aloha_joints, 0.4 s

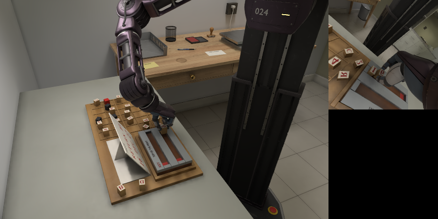R joints 51 54 -92 89 -77 70 60, 316 -227 72, 0 0 -100, -81 58 0, 7, tips 13 26 104, 13 53 105, 5 37 53, -8 34 48, -18 34 44. Torso joints 822. Base. Camera 874 130 591, -70 -44 -56, -54 84 0
[0.889, 0.948, -1.605, 1.551, -1.336, 1.229, 1.054, 0.09, 0.013, 0.026, 0.104, 0.013, 0.053, 0.105, 0.005, 0.037, 0.053, -0.008, 0.034, 0.048, -0.018, 0.034, 0.044, 0.822, 0.000, 0.000, 0.000]

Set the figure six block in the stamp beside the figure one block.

[0.864, 0.933, -1.607, 1.508, -1.339, 1.211, 1.021, 0.00, 0.015, 0.042, 0.098, 0.016, 0.036, 0.099, 0.005, 0.038, 0.053, -0.008, 0.034, 0.048, -0.018, 0.034, 0.044, 0.822, 0.000, 0.000, 0.000]
